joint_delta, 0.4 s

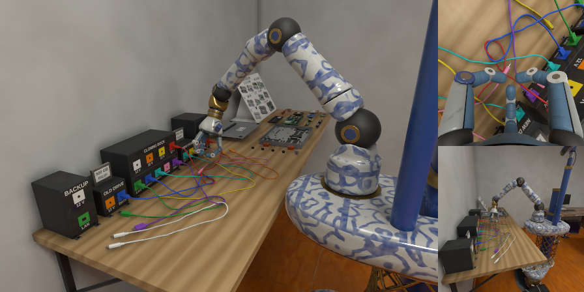R joints 16 38 -2 95 36 53 -53, 568 -33 89, 15 42 -90, 96 16 24, 17, tips 0 -17 132, 15 8 133, -14 8 133. Torso joints 496. Base. Camera 41 841 494, 43 -83 -34, -89 -45 -4

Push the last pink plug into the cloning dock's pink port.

R512576504388427588426501t500500500i500500500m500500500 B500500500
